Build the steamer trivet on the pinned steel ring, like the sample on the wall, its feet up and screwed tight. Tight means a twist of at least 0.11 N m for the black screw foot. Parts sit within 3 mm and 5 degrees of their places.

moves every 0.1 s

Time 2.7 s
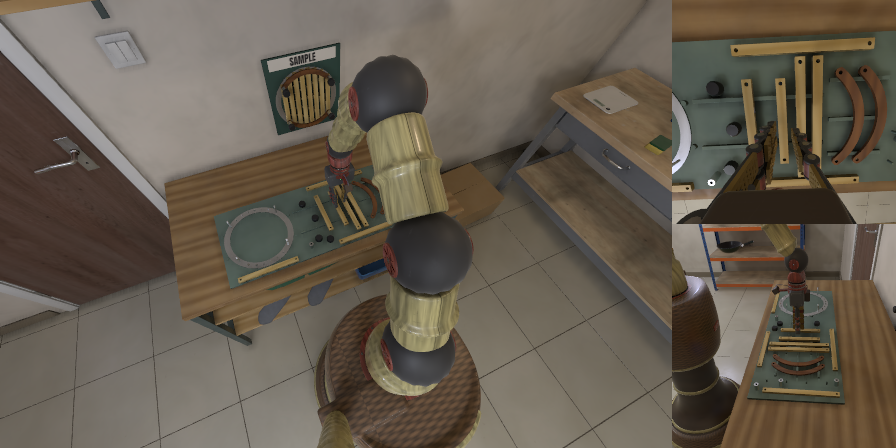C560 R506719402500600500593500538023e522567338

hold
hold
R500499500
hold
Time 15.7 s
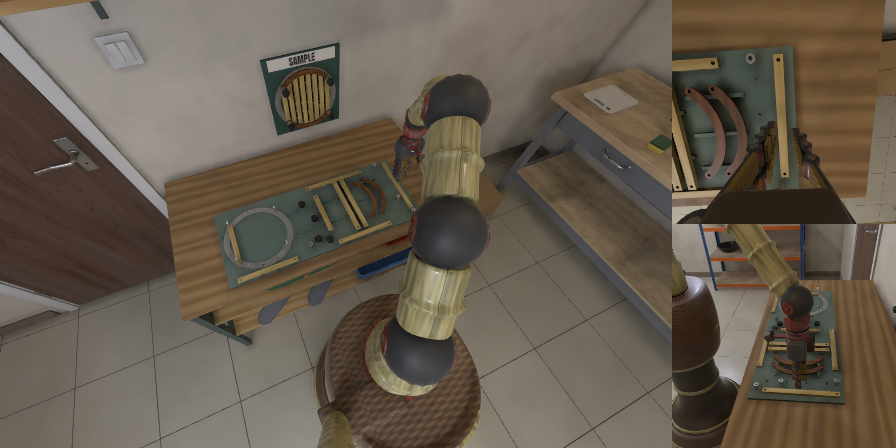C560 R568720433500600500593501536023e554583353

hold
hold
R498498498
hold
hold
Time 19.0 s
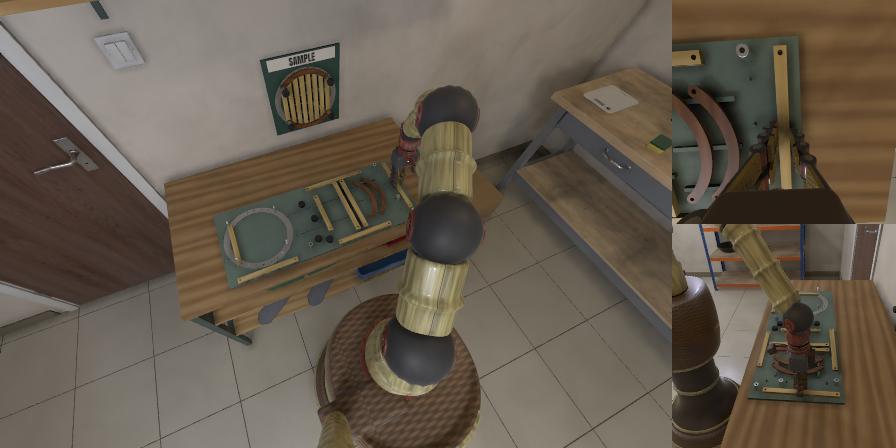C560 R566732433500600500593500536017e554591356

R498476498
R492462496
R484458491
R469467485
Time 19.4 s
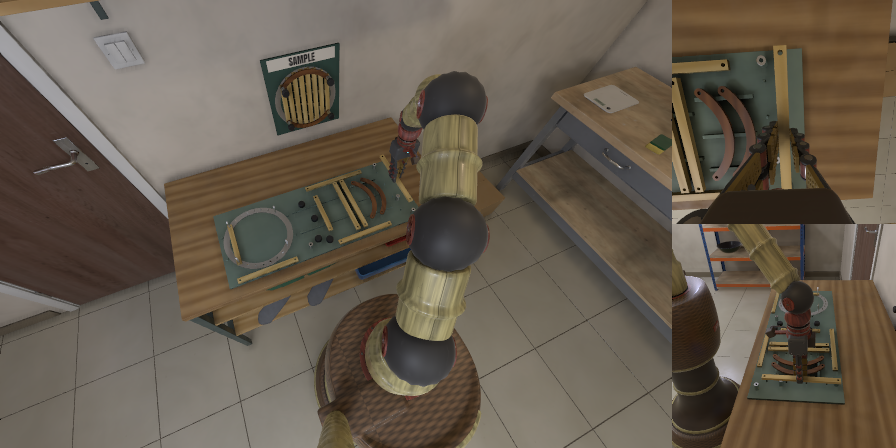C560 R562718431500600501593500536017e551581351

R456482479
R449494476
R448497476
R449499476
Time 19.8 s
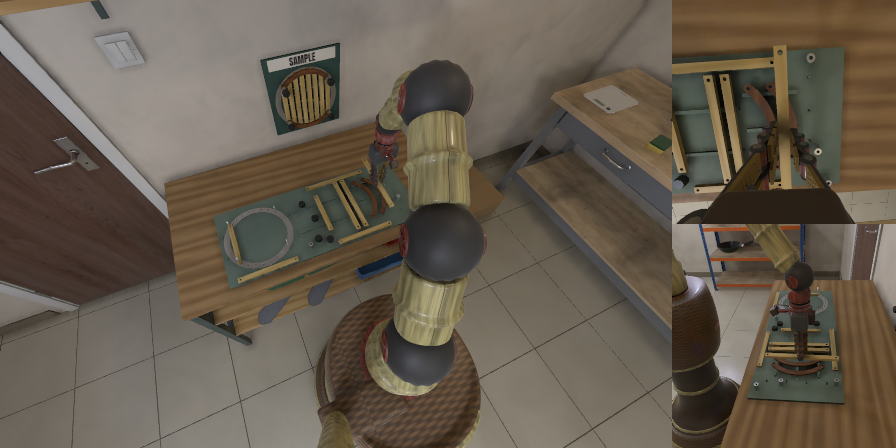C560 R541715422501600501593499536017e541574346

R449498476
R449498475499499501500
R448498476
R448498476
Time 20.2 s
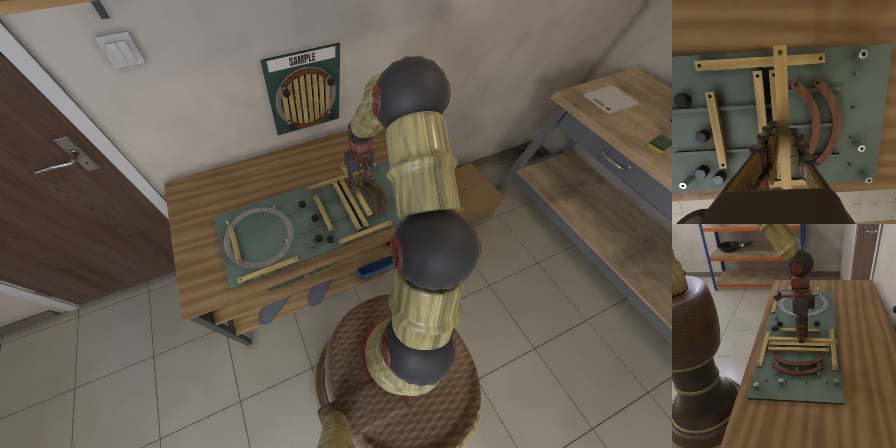C560 R519715412501600500593499537017e530570341

R448499475
R449498476
R449498475
R449498476
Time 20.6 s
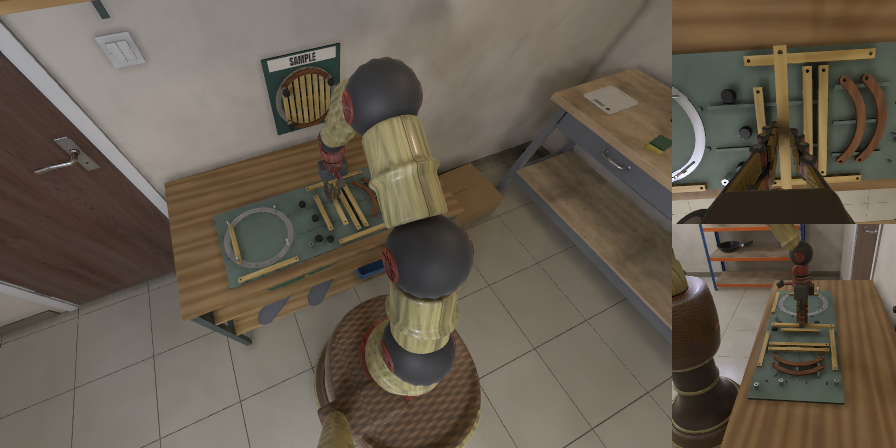C560 R498715402501600500593499537017e519567336

R449498476
R449499476
R449498476
R449499476
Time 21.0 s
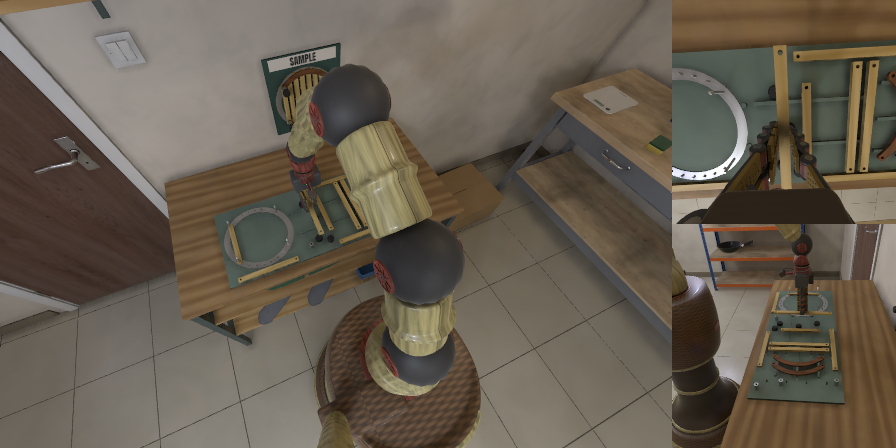C560 R476715392501600500593499537017e508567331

R450498476
R450498477
R450498477
R450499476
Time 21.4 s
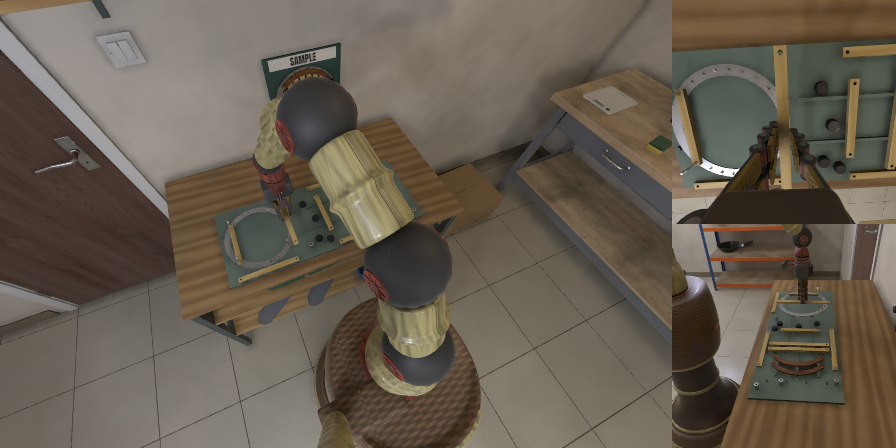C560 R454715383501600500593499537017e497568326

R450498476500499502500
R450498477
R452500478
R460512481
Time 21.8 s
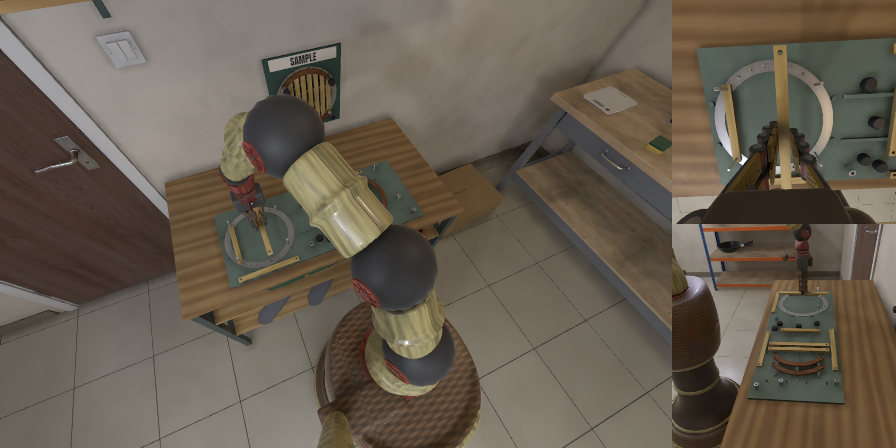C560 R433716374501600501593499538017e486570321

R471524486
R486527492
R496520498
R502510500500500501500
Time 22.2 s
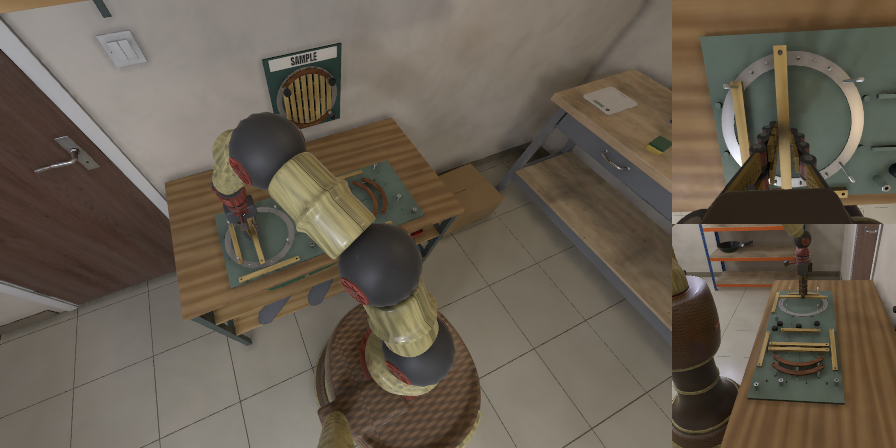C560 R428726370500600500593500538017e480578322

hold
hold
hold
hold
hold
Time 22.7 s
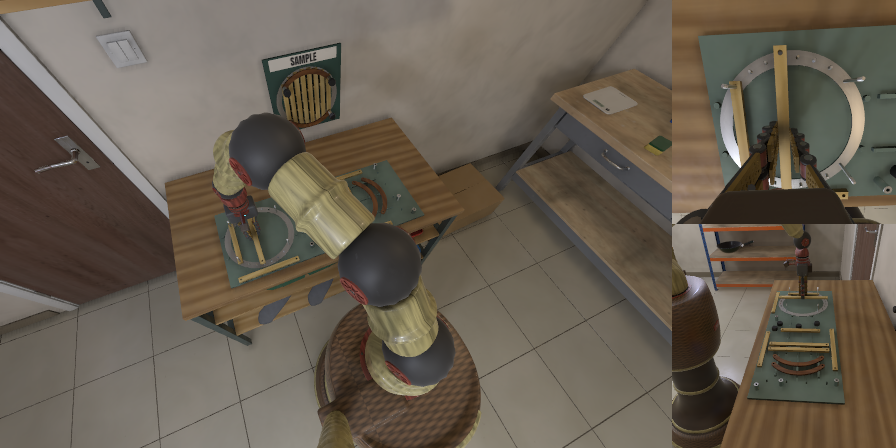C560 R428726371500600500593500538017e479578322

R502498501
R503498501
hold
hold
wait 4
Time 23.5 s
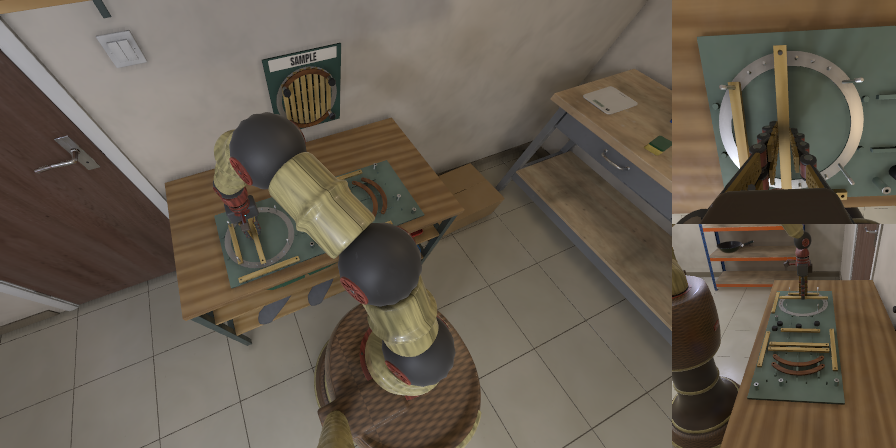C560 R428726371500600500593500538017e479578322

R502501499
R501504498
R501506498
R501506499
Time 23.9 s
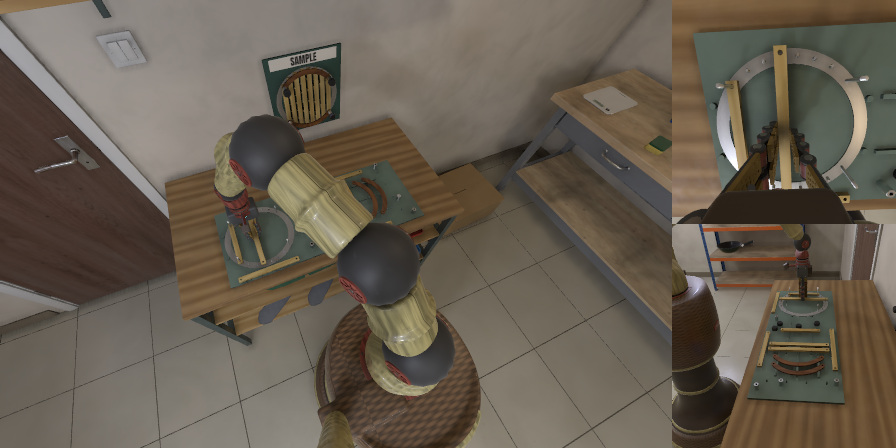C560 R428729371500600500593500538017e479580323

R502505500
R502504500
Re493504507
R501499499
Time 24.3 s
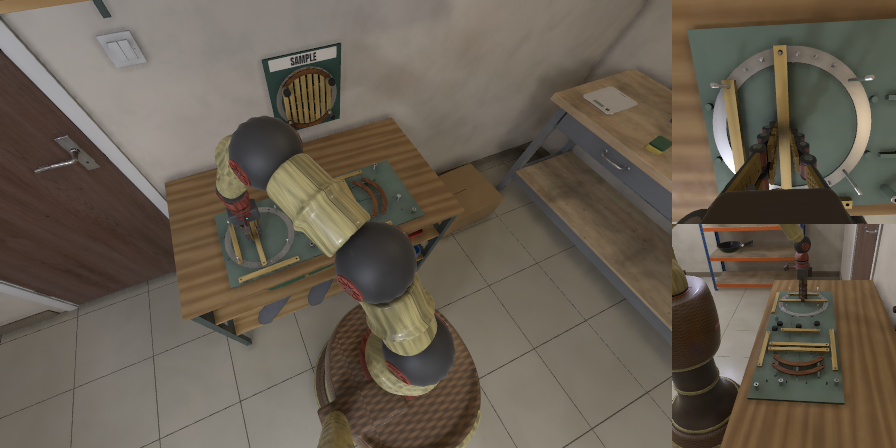C560 R428731371500600500593500538017e478581324

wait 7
R501498499500500500510
R501498499500500500506
hold
hold
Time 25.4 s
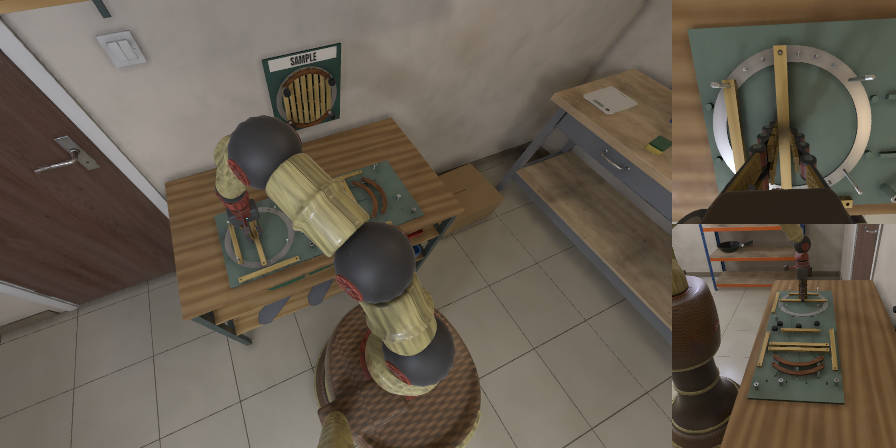C560 R428731370500600500592500538017e477581324

hold
hold
hold
hold
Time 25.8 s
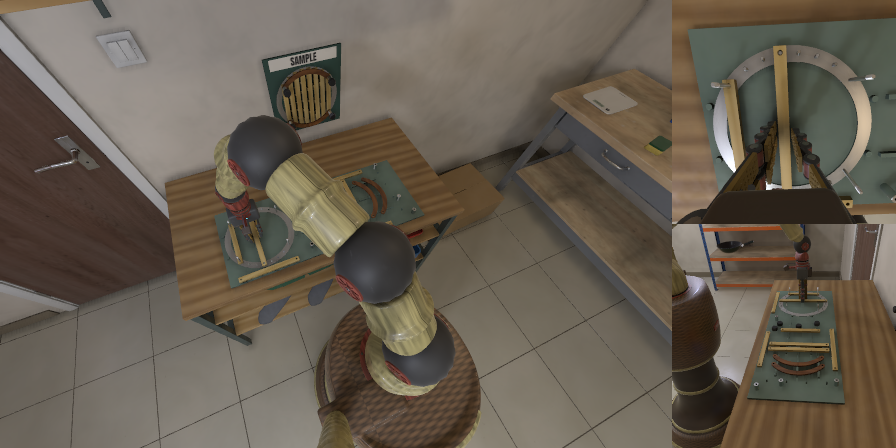C560 R428731370500600500593500538023e477581324

R502490499
R503479500
R507467503
R515463507
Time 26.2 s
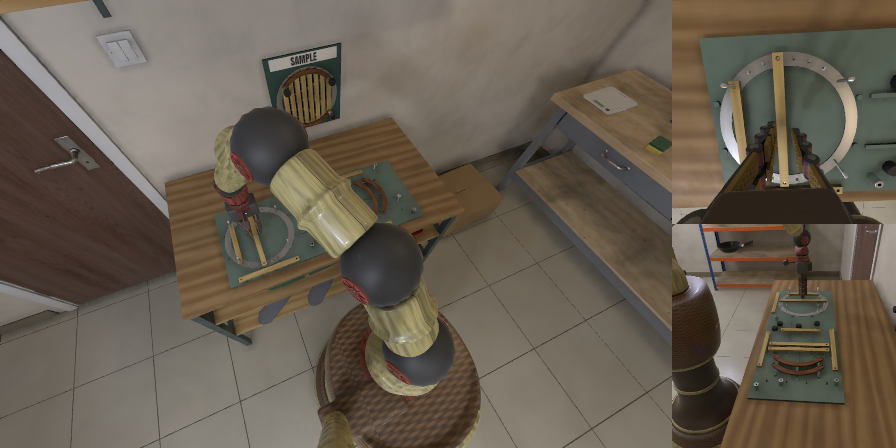C560 R430722371500600500593500538023e481576322

R527470514
R539482520
R545493524
R546497524
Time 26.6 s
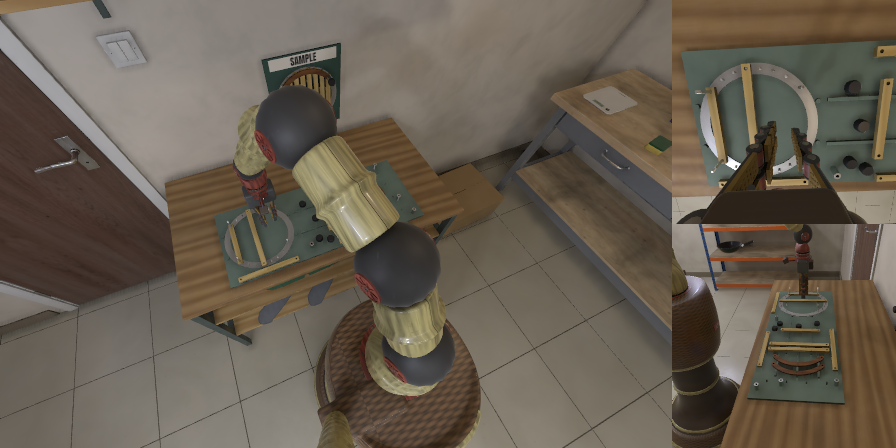C560 R446715380499600500593501538023e490569324

R546499523
R546498523
R547498524
R547498524
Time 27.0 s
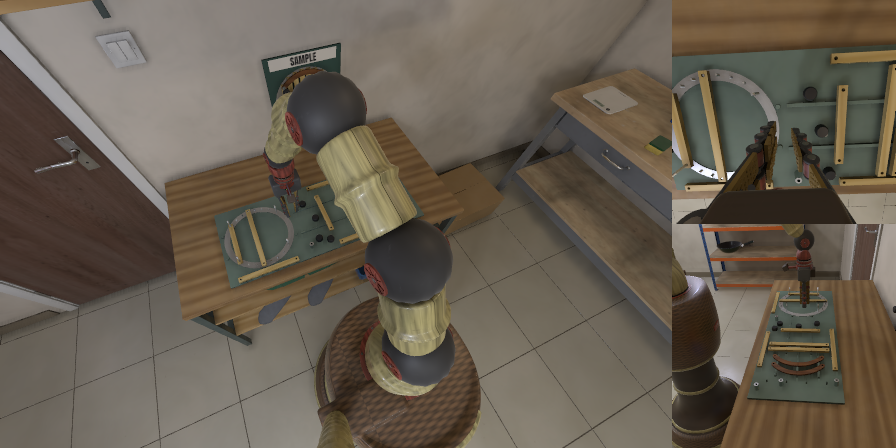C560 R465715390499600500593501538023e500568329

R547499523
R546499523
R543499522
R538500519
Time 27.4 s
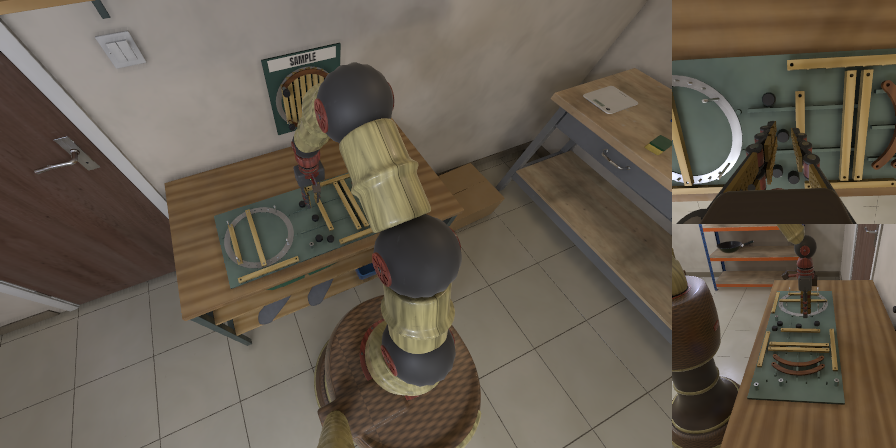C560 R483716400499600500593501538023e510568334

R526505512
R514509506
R505507502
hold
